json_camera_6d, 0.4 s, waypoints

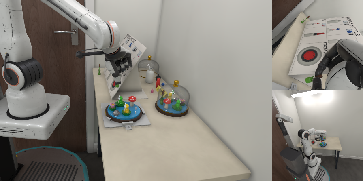R -78 -43 893, 19 82 54, -4 -55 84, 0, tips 24 51 154, 27 77 157, 9 64 89, -14 60 80, -31 59 73. Base. Camera 1233, 9 -90 -42
{"arm": {"position": [-0.078, -0.043, 0.893], "rotation": [-0.981, 0.178, 0.075, -0.036, -0.548, 0.836], "gripper": 0.000, "thumb": [0.024, 0.051, 0.154], "index": [0.027, 0.077, 0.157], "middle": [0.009, 0.064, 0.089], "ring": [-0.014, 0.060, 0.080], "little": [-0.031, 0.059, 0.073]}, "base": [0.000, 0.000, 0.000]}

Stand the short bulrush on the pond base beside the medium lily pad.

{"arm": {"position": [-0.009, 0.010, 0.809], "rotation": [-0.956, 0.098, 0.278, 0.195, -0.500, 0.844], "gripper": 0.000, "thumb": [0.025, 0.056, 0.152], "index": [0.027, 0.072, 0.154], "middle": [0.009, 0.064, 0.089], "ring": [-0.014, 0.060, 0.080], "little": [-0.030, 0.059, 0.073]}, "base": [0.000, 0.000, 0.000]}
